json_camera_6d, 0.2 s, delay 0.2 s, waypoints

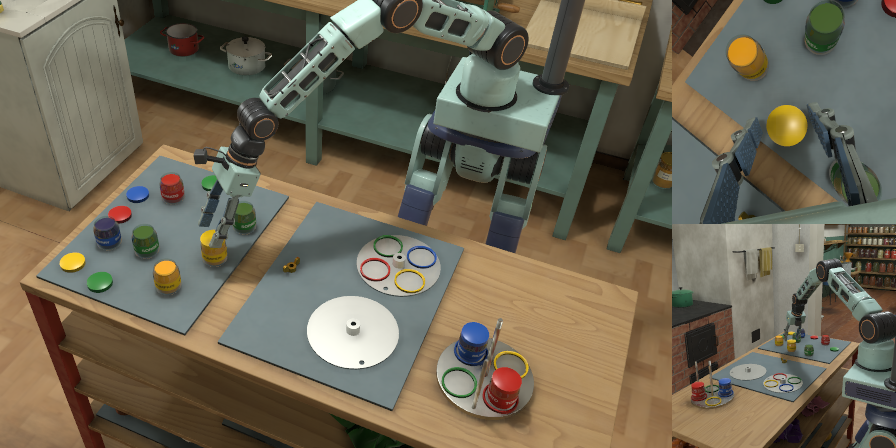R -270 10 1593, -41 78 47, -44 -62 65, 62. Base. Camera 1999, 3 -73 -68
{"arm": {"position": [-0.270, 0.010, 1.593], "rotation": [-0.799, -0.055, -0.598, -0.443, -0.619, 0.648], "gripper": 0.062}, "base": [0.000, 0.000, 0.000]}

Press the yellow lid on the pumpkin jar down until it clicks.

{"arm": {"position": [-0.273, 0.010, 1.593], "rotation": [-0.803, -0.055, -0.594, -0.439, -0.620, 0.650], "gripper": 0.061}, "base": [0.000, 0.001, 0.000]}
